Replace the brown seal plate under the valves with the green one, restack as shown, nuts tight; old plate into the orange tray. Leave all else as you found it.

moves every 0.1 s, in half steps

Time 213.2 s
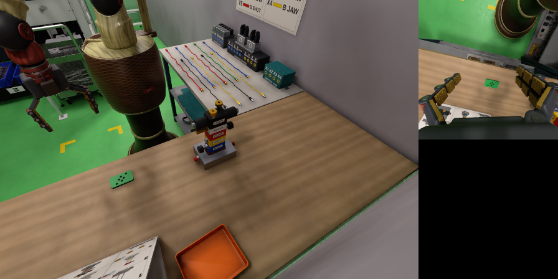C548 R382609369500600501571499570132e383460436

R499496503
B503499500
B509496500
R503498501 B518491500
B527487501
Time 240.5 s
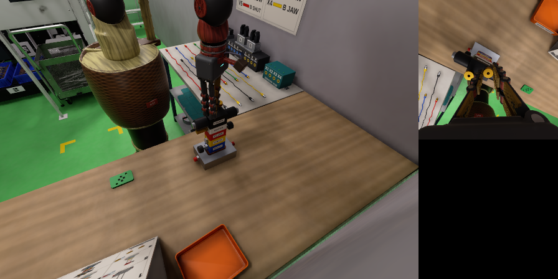C548 R500596370500600500450500414025e439460425

hold
hold
R497498499500456500500
R497498499500410500500
R497498499500384500500
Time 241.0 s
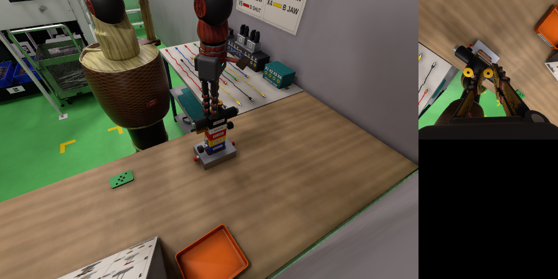C548 R500596370500600500477500403024e439461425

R498498501500384500500
R498498501498384501500
R496498501498384501500
R496498501498384501500
R496498501500384500500
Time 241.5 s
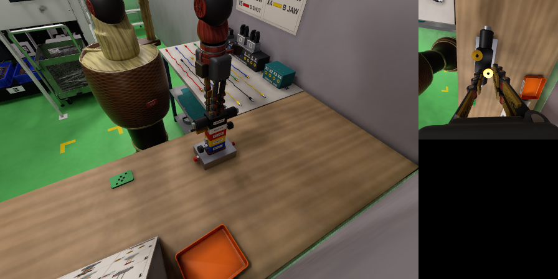C548 R500596369500600500570500428024e439461425

R496498501500384500500
R497498503498384501500
R497498503498384501500
R495498504498382501500
R494498502501382502500
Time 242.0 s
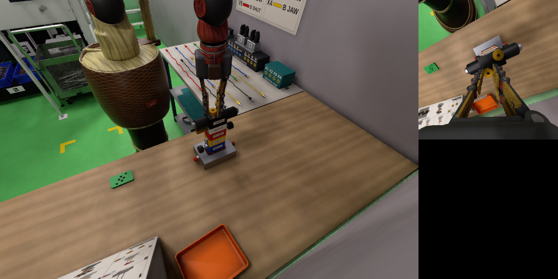C548 R500596369501600499598499521024e439460426

R494498502501384502500
R494498502499384503500
R494498502499384503500
R494498502499384503500
R494498502499384503500
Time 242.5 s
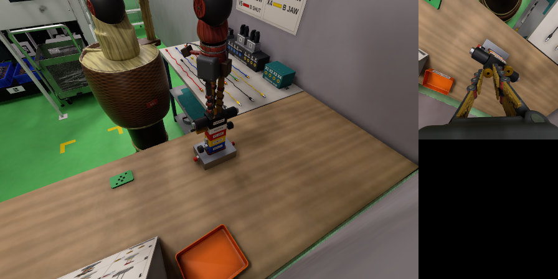C548 R500596369501600500534499594024e439460425

R494498502499382503500
R494498502499382503500
R494498500498384501500
R494498500498384501500
R494498500496384501500
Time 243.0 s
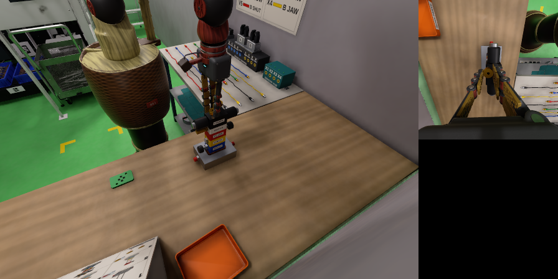C548 R500596370500600501439500579024e439461425

R494498500496382501500
R494498500498384501500
R494498500498384501500
R494498500498384501500
R496498499498388501510
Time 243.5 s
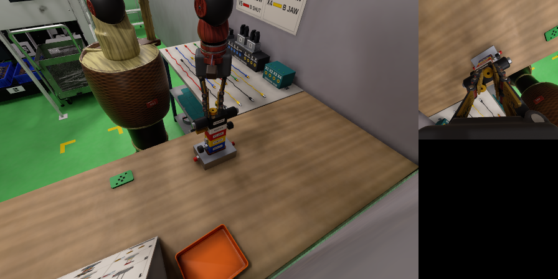C548 R500596370500600500401500490024e439461425

R496498499500408500507
R496498499500436500500
R496498499498466501500
hold
R497496499500498500500
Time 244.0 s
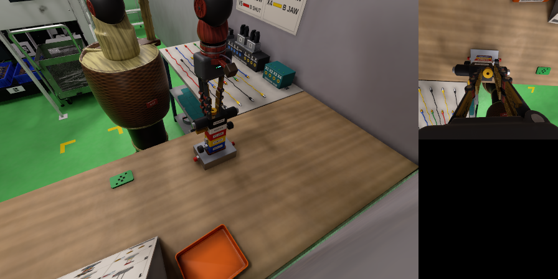C548 R500597370500600500417500444031e439461425

R497496499
hold
hold
hold
R496496501500546500500
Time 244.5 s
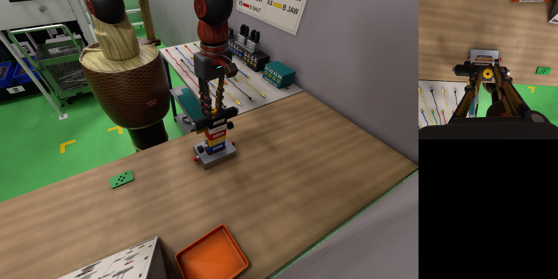C548 R500597369500600500417500445031e439461425

R496496501500592500500
R498496501499618498500
R498498501499620498500
R496498501501620497500
R496498499502620499500
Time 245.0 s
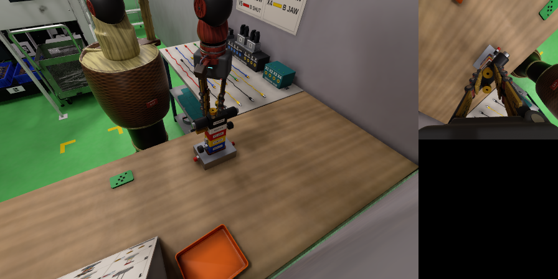C548 R500597370500600500409500541031e439461425

R497496499502620499500
R497496499500620500500
R498496501500620500500
R496496501500620500500
R496496501501620497500
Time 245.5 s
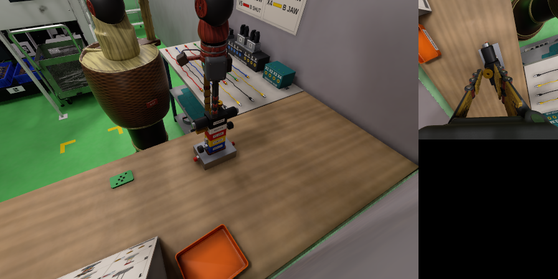C548 R500596370500600500490500599031e440461425

R496498499501620497500
R496498499502620499500
R497498499500620500500
R498496501500620500500
R496496501500620500500
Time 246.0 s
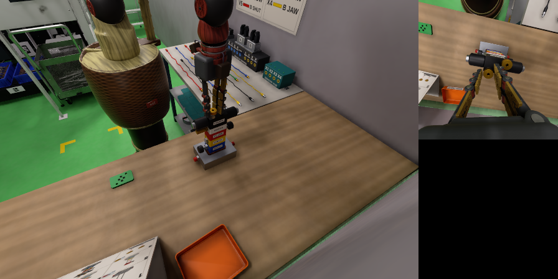C548 R500597370500600500581500559031e440461425

R496496501501620497500
R497496499501620497500
R496496499501620497500
R496496499500620500500
R496498501500620500500
